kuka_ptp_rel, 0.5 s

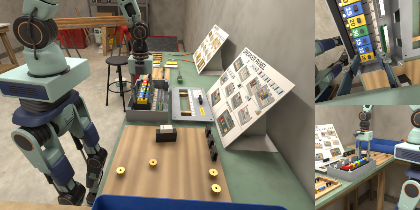R joints -18 26 0 132 0 22 99, 368 109 79, 1 0 -100, 99 15 1, 54. Torso joints 452. Base. Camera 580 -583 486, -17 83 -53, 98 21 1

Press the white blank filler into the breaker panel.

PTP_REL {A1 5.08, A2 -4.26, A3 0.05, A4 -3.05, A5 -0.05, A6 7.32, A7 -6.50}
GRIP(57.9)
